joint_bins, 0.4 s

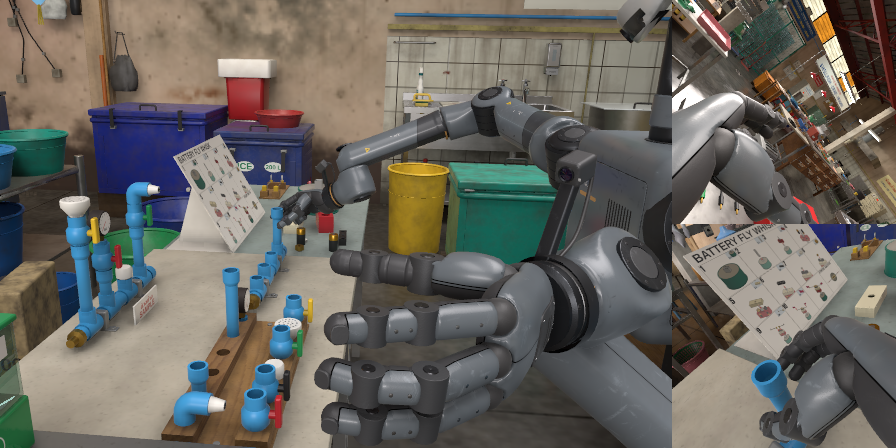R joints 72 95 -95 83 -139 22 -34, 655 -561 77, 77 25 -59, 27 -96 -4, 46, tips 17 15 123, 26 78 125, 6 78 125, -13 40 66. L joints -8 40 23 135 -13 -59 139, 495 503 344, 100 0 7, 0 -100 1, 96, tips 17 13 122, 29 -106 123, 6 -107 125, -18 -107 121. Torso joints 547. Base. Camera 500 805 479, 1 -96 -29, -100 -2 2

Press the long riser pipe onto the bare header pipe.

137 152 127 146 149 129 103 123 128 128 128 128 128 128 128 128 128 128 128 128 128 128 129 128 128 128 128 255 128 128 128 128 128 128 128 128 128 128 128 128 128 128 128 128
